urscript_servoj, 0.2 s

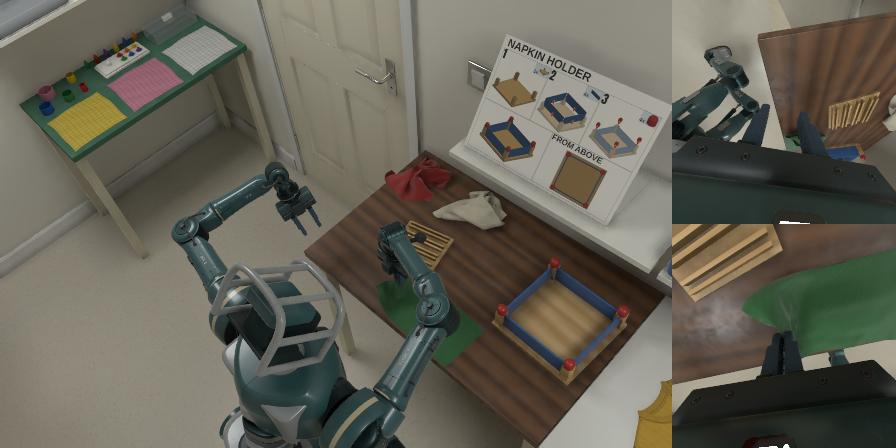R joints 102 -7 -107 66 -71 80 69, 473 88 839, -1 -3 -100, 0 -100 3, 4. L joints 73 84 -63 101 -67 90 -92, 400 386 902, 6 -42 -91, 93 -30 20, 40. Torso joints 265. Base. Camera -169 -654 2369, 33 53 -78, 73 -67 -14
servoj([1.7864, -0.1176, -1.8712, 1.1498, -1.2432, 1.4029, 1.2040]) # right
rq_move(245) # right
servoj([1.2814, 1.4739, -1.0985, 1.7633, -1.1708, 1.5658, -1.6029]) # left
rq_move(163) # left
set_torso([0.265])
set_base([0.000, 0.000, 0.0000])

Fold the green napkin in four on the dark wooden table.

servoj([1.8340, -0.0479, -1.8685, 1.2268, -1.2081, 1.3961, 1.2011]) # right
rq_move(241) # right
servoj([1.2830, 1.4735, -1.0972, 1.7632, -1.1707, 1.5685, -1.6014]) # left
